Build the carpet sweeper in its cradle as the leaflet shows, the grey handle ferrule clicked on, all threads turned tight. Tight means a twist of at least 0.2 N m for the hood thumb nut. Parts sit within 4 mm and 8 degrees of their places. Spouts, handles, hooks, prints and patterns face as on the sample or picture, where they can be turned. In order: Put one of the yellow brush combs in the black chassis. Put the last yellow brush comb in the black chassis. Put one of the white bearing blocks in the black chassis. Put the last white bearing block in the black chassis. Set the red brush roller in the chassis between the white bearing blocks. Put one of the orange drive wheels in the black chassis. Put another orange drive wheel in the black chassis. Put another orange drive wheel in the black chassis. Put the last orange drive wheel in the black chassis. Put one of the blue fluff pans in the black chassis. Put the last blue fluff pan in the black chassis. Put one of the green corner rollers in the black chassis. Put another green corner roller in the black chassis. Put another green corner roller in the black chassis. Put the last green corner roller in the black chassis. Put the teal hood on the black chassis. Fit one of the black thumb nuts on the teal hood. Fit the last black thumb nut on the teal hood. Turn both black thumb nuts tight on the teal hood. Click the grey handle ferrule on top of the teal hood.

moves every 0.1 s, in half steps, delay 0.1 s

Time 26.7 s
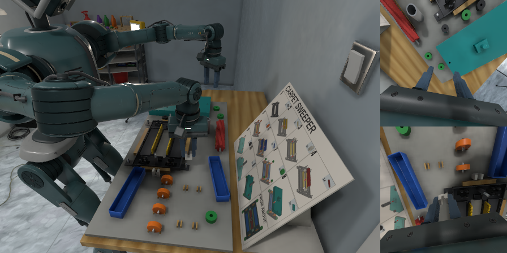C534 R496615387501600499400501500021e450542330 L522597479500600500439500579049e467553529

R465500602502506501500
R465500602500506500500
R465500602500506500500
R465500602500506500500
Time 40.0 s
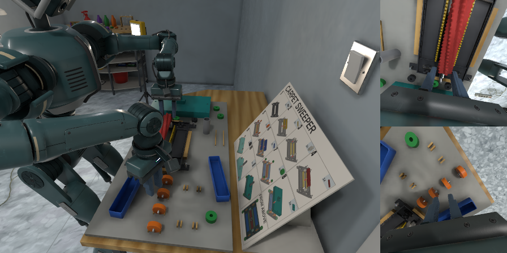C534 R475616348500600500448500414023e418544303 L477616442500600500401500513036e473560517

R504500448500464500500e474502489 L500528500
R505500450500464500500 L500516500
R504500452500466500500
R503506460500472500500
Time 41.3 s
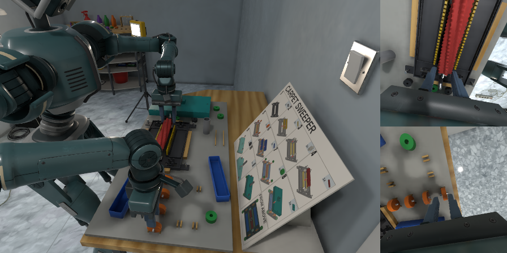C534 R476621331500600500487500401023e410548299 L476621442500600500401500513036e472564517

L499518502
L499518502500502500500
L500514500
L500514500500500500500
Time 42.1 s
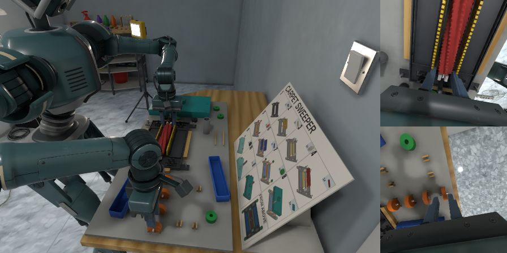C534 R476621331500600500487500401023e410548299 L476627443500600500401500513036e472567517

L500502500
hold
hold
R501510498499498502500
R502520496500498504500
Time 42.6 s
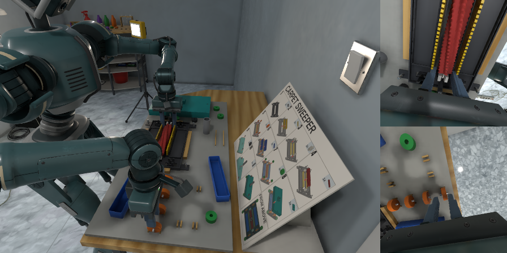C534 R476621331500600500487500401023e410548299 L476628443500600500401500513036e472567517

R501524498
R500522500
R500512500
hold
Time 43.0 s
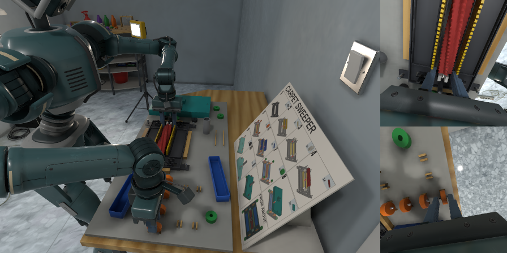C534 R476626330498600500487500401023e412549300 L476628443500600500401500513036e472567517

R500500500
R500500500500500500477 L500502500500500500510
L500502500500500500507
hold
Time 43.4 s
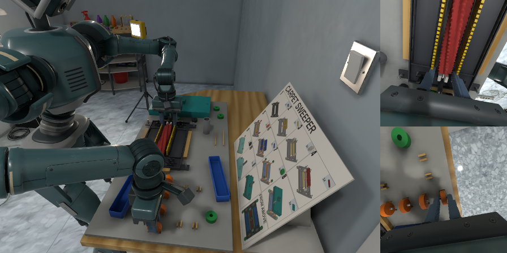C534 R476626330498600500487500401015e412549300 L476628443500600500401500513044e472567517

hold
hold
hold
R499488502 L500488500
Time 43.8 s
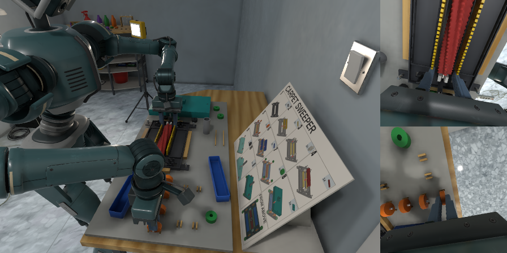C534 R476626330498600500487500401011e412549300 L476628443500600500401500513043e472567517

R499466502 L500468500
R495450517 L509448506500496500500
R488444545e501476503 L523438518500488500500
R479454573e514474508 L539448531500478500500
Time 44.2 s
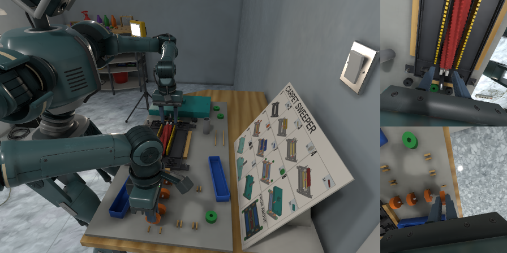C534 R475618333498600500487500401011e410548300 L478620443500600500401500511043e472564518

R473478593 L553472545500470500500
R471496603 L560490550500466500500
R470500605 L562498553500464500500
R469500604e554482531 L564500554500464500500
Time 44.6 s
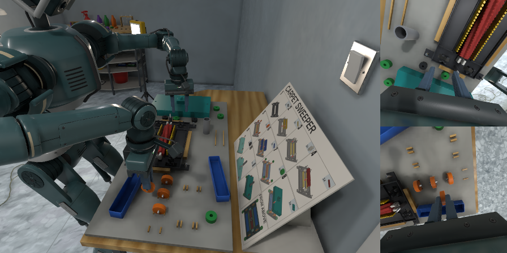C534 R470613354498600500487499401011e416544302 L490614453500600500401500488043e469560525

R469500604e560480537 L564502554500464500500
R469500602500498500500e567482547 L563500552500464500500
R471500603e571484555 L563500552503464499500
R473506593e565490557 L564500554503464499500
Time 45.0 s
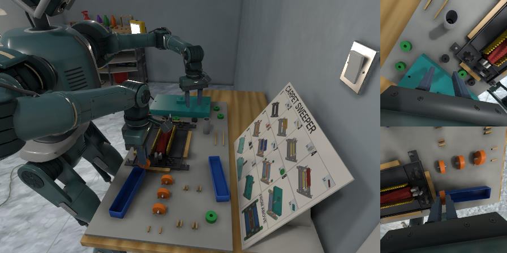C534 R463613377499600499488499401011e430540311 L504614464500600500408500461043e466560529

R477518577e557502551 L564500554500466500500
R483528552e541508538 L563500552500466500500
R493532523e522512520 L561502551501464498500
R498526506 L560506548501466498500
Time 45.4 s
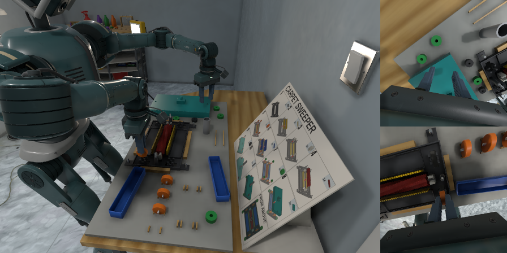C534 R459618392499600499488499401011e443539322 L518614476499600500422499437043e466560530

R500512500 L557512547501468498500
L543528537500474500500
L527544524500484500500
L514546512
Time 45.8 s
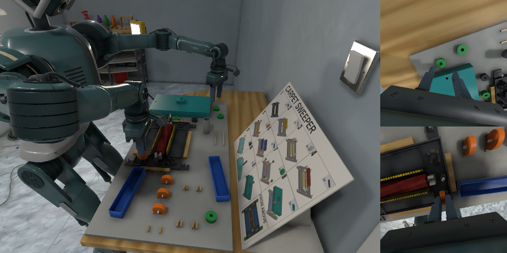C534 R459620392499600499488499401011e444541323 L529619485499600500438499422043e467561528

L507538505501498498500
L502524501
L499510497
hold
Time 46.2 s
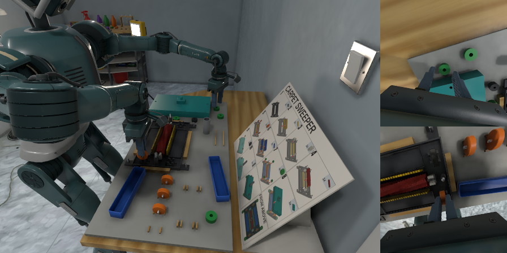C534 R459620392499600499488499401011e444541323 L531626486500600500439500421043e468564526

L500500500
hold
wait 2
R500510500498502499500
R503518499496502498500
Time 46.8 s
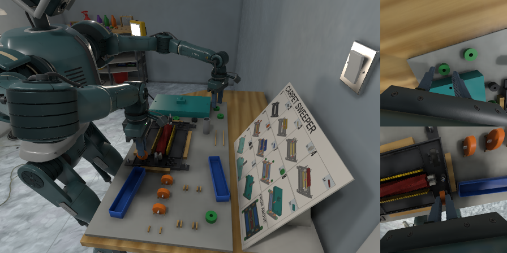C534 R459621392499600499488499401011e444541323 L531626486500600500439500421043e468564527

R500518500
R500514500
R500514500
R500512500
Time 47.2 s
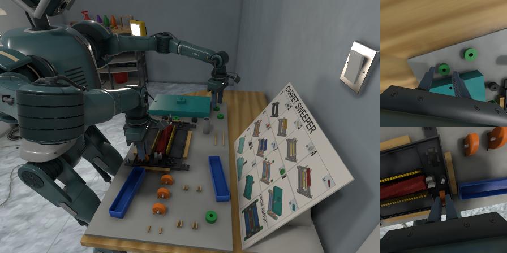C534 R460624392499600498487497401011e446542324 L531626486500600500439500421043e468564527

R500506500
R500502500
hold
hold
R500500500500500500510
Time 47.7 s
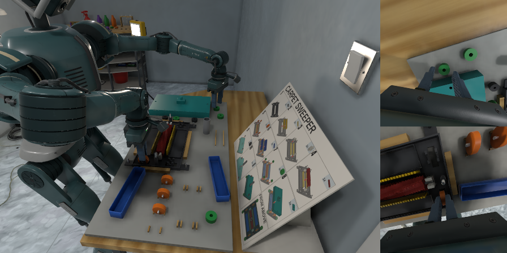C534 R459626392499600497487497401011e446543324 L531626486500600500439500421043e468564527

R500500500500500500504
hold
hold
R501490498
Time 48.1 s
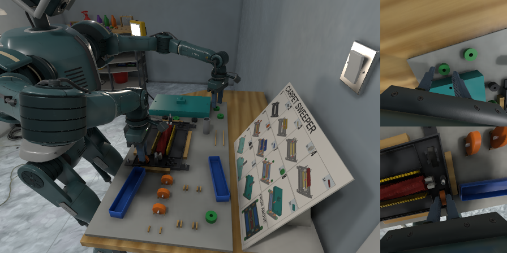C534 R459626392499600497487497401015e446543325 L531626486500600500439500421043e468564527

R502472494
R509464478500500500508
R520470452
R529482428
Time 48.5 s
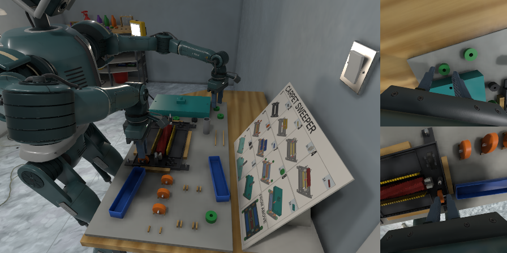C534 R461620388499600498487497401020e443541322 L531626486500600500439500421043e468564527

R535494413502500501500e437502442
R538500406e436506446
R537502403e442508457
R537502403500500500500
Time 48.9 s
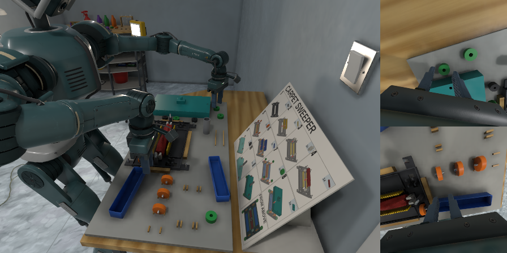C534 R468618369499600499487499401023e430542310 L531626486500600500439500421043e468564527

R538500406
R535500413500500500500
R529502428
R520508450500500500500
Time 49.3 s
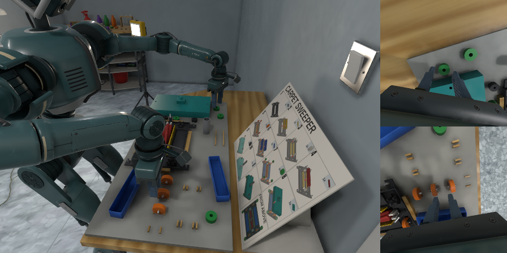C534 R476618349499600500487500401023e420544304 L531626486500600500439500421043e468564527

R511516474
R504518491
hold
hold
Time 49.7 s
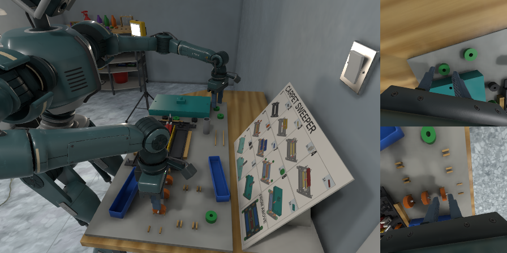C534 R478621343498600500487500401023e418546303 L531626486500600500439500421043e468564527

hold
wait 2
R500508500
R499518502499500497500
R499520502
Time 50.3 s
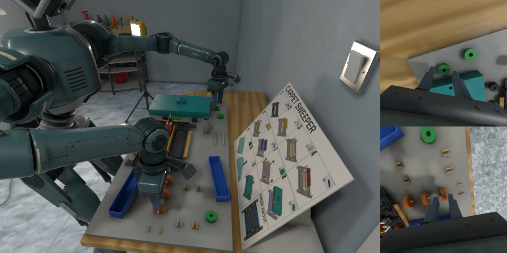C534 R478622343499600500487500401023e418546303 L531626486500600500439500421043e468564527

R500516500
R500510500
hold
hold
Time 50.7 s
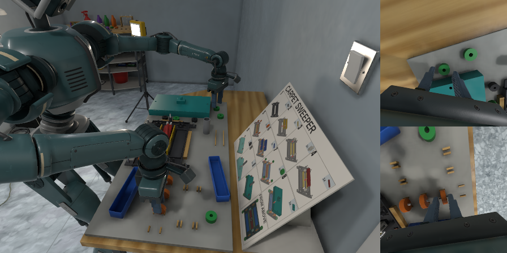C534 R478626344500600500487500401023e419548303 L531626486500600500439500421043e468564527

R500500500500500500477
hold
hold
hold
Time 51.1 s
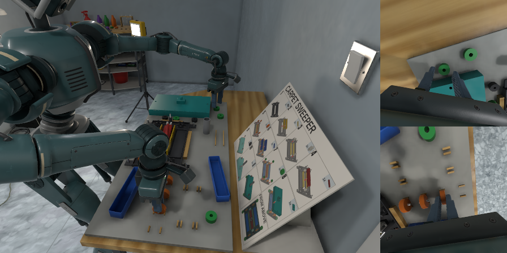C534 R478626344500600500487500401012e419548303 L531626486500600500439500421043e468564527

R500496500
R500480500e499486502
R502462505
R502448527
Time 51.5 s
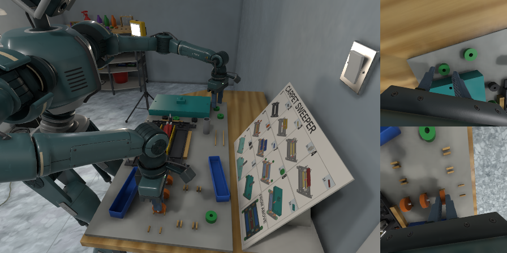C534 R478624343500600500487500401011e419546303 L531626486500600500439500421043e468564527

R503446551
R507464574
R510484593
R509498601
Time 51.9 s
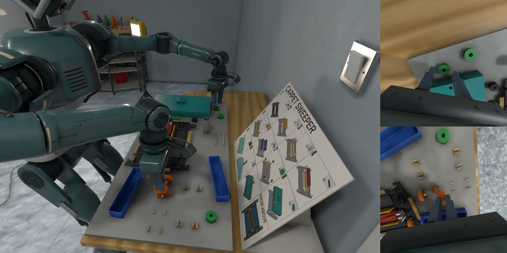C534 R479614354500600500487500401011e423542306 L531626486500600500439500421043e468564527

R509500601e567484553
R509500599e564486556
R509502594501500498500e558490558
R508516577e548500552
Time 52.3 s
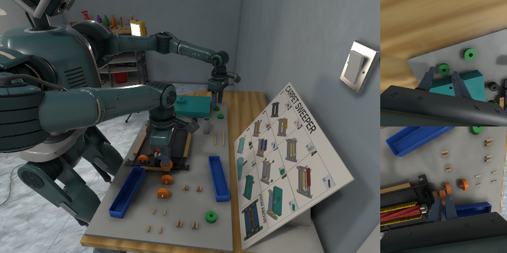C534 R481613376500600499487499401011e439539318 L531626486500600500439500421043e468564527

R506526554
R503532529
R501528509
R500518500
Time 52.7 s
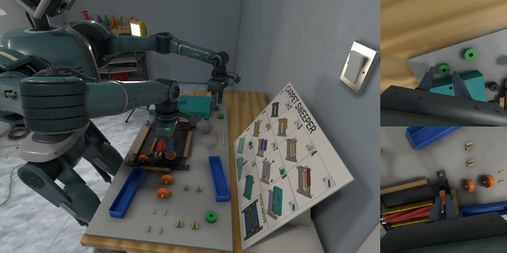C534 R483618389500600499487499401011e447540327 L531626486500600500439500421043e468564527

hold
hold
hold
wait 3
R498508499
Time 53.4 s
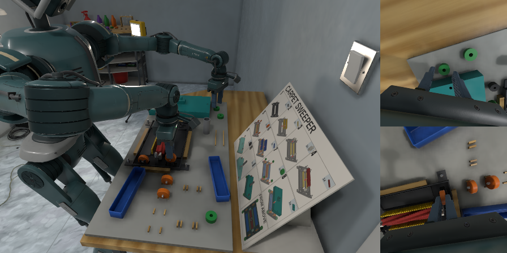C534 R483620389500600499487499401011e448541327 L531626486500600500439500421043e468564527

R497516501497500501500
R497518501
R500514500
R500512500
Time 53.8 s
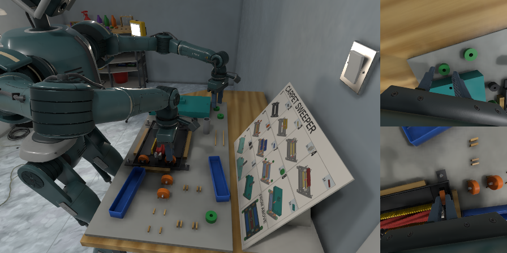C534 R482623389500600498487498401011e448543328 L531626486500600500439500421043e468564527

R500512500
R500508500
hold
hold
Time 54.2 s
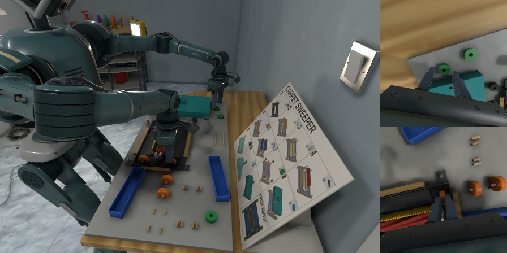C534 R482625389500600498487498401011e449544328 L531626486500600500439500421043e468564527

R500500500500500500510
R500500500500500500505
hold
hold
R499490497
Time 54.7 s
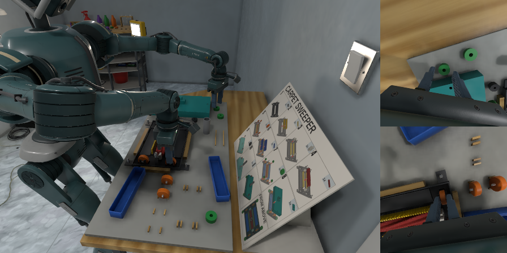C534 R482625389500600498487498401016e449544328 L531626486500600500439500421043e468564527

R500470494
R500462474502500501507
R497470443
R495484422e452492448
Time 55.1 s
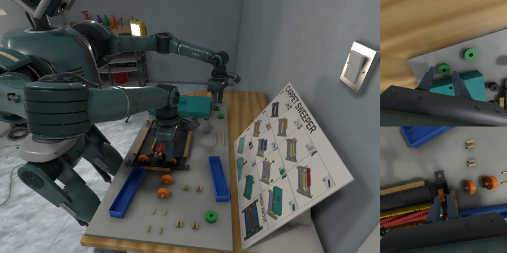C534 R482620387500600499487499401020e446542325 L531626486500600500439500421043e468564527

R495496422e451498450
R496506440503500499500e461506463
R498518467
R501518487
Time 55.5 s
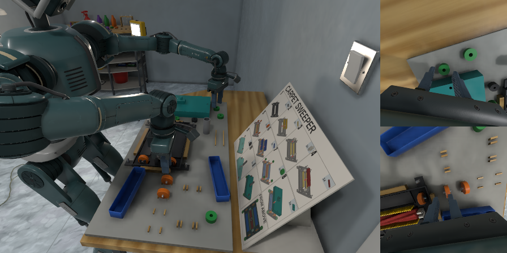C534 R481619371500600500487500401023e436541315 L531626486500600500439500421043e468564527

R502510496
hold
hold
hold
hold
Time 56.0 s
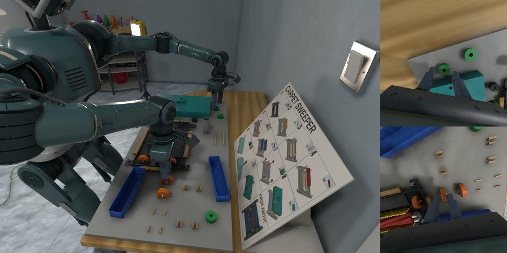C534 R481621369500600500487500401023e435543314 L531626486500600500439500421043e468564527

R500510500497502501500
R498518499
R498522499
R500518500
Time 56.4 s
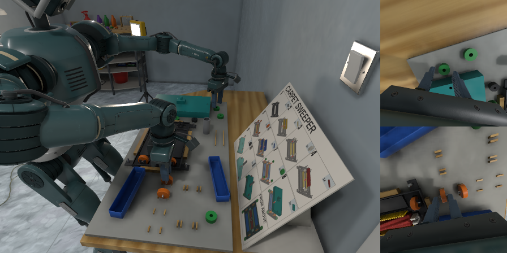C534 R481624369500600499486499401023e436543314 L531626486500600500439500421043e468564527

R502510501
hold
hold
R497500501500500500477
hold
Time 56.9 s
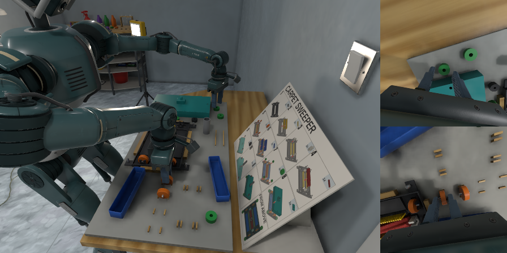C534 R481626369500600499486499401023e437545315 L531626486500600500439500421043e468564527

R500500500
hold
R500498500
R502480501
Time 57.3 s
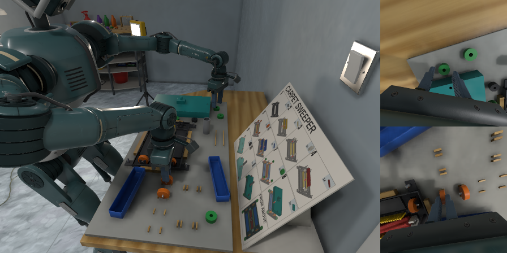C534 R481626369500600499486499401011e437545315 L531626486500600500439500421043e468564527

R502458505
R503442525
R504436549
R508454575e537470543
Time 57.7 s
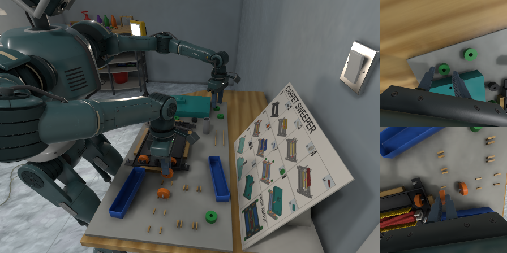C534 R481618372500600499486499401010e437541315 L531626486500600500439500421043e468564526

R510480593e552478562
R511494600e556490570
R511498601502498501500e553498576
R509500601e547496580
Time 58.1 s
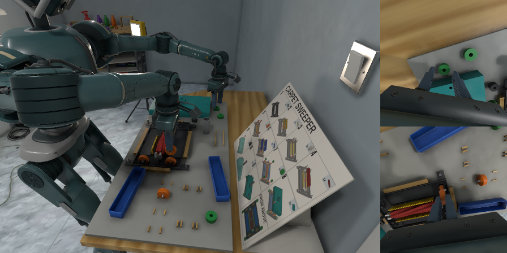C534 R483611391499600499486499401010e447537328 L531626486500600500439500421043e468564527

R509500601
R511500601501500498500
R511500601
R511500601
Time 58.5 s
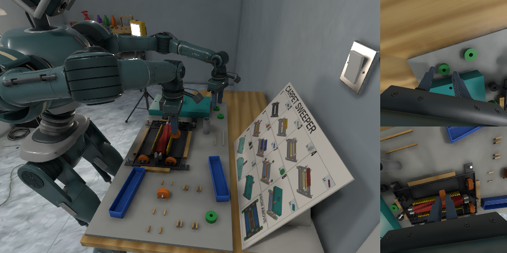C534 R486611413499600499487499401010e457537347 L531626486500600500439500421043e468564527

R511500601
R511502601
R509506594
R507522572
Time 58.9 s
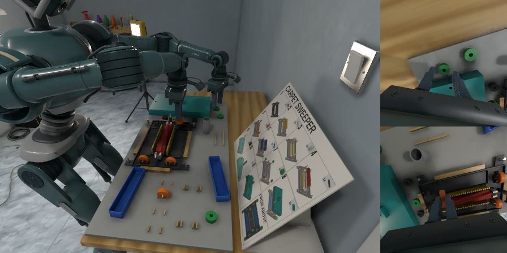C534 R488611436499600499487499401010e463540367 L531626486500600500439500421043e468564527

R505536545
R502540520
R501532507
R500518500
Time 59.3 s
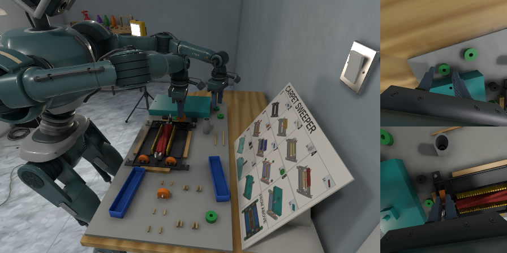C534 R490618447500600500487500401010e464545379 L531626486500600500439500421043e468564527

hold
hold
hold
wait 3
R499508502e500498506
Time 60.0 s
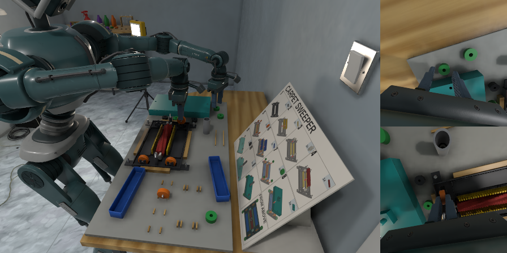C534 R490620447500600500487500401010e464547379 L531626486500600500439500421043e468564527

R497516501498500499500
R497518501
R500516500
R500514500
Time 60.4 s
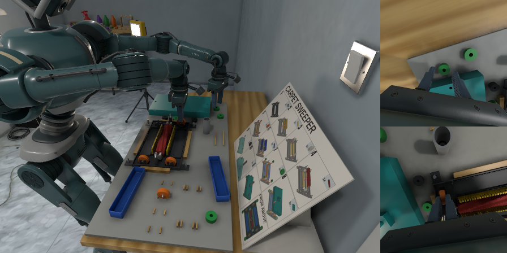C534 R489623448500600499487499401010e464547380 L531626486500600500439500421043e468564527

R500512500
R500508500
hold
hold
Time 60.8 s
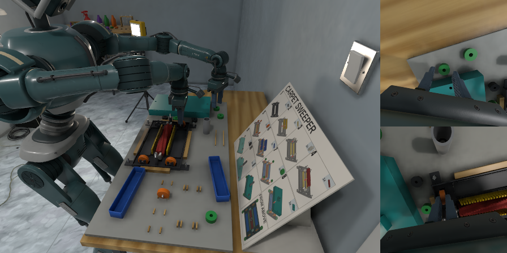C534 R489625448500600499487499401010e464548381 L531626486500600500439500421043e468564527

R500500500499500502510
R500500500499500502505
R500500500500500500500
hold
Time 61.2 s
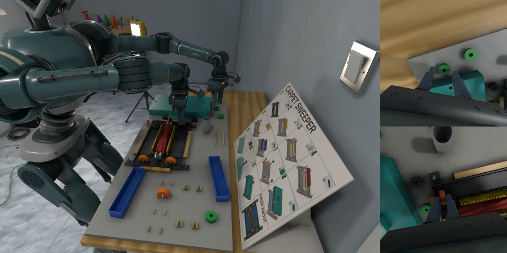C534 R489625448499600499487498401015e464549381 L531626486500600500439500421043e468564527

R499488497
R500470494
R497462475500500500507
R493472443
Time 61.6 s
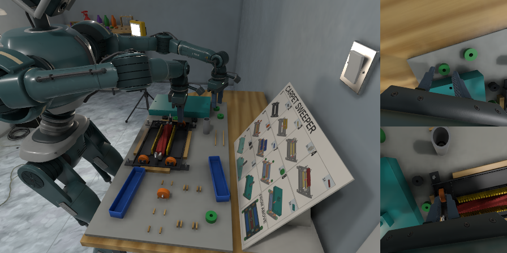C534 R489621446500600499487499401015e464547380 L531626486500600500439500421043e468564527

R493484415
R491494399
R489500394
R489502394502500501500e477486402
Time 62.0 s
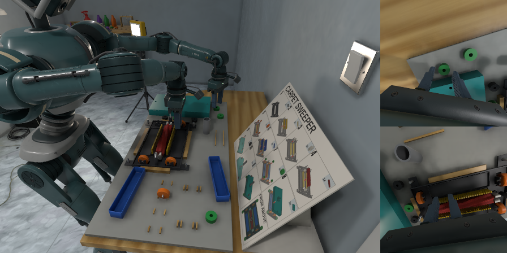C534 R487618427500600499487499401022e463542363 L531626486500600500439500421043e468564527

R490500392e468482403
R488500391
R488500391
R490500392
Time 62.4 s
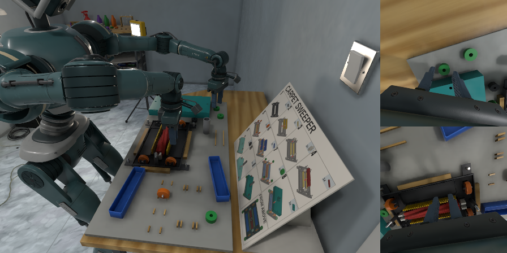C534 R484618403500600500487500401022e456539341 L531626486500600500439500421043e468564527

R490502392
R490500392
R489500394e436498429
R491500395
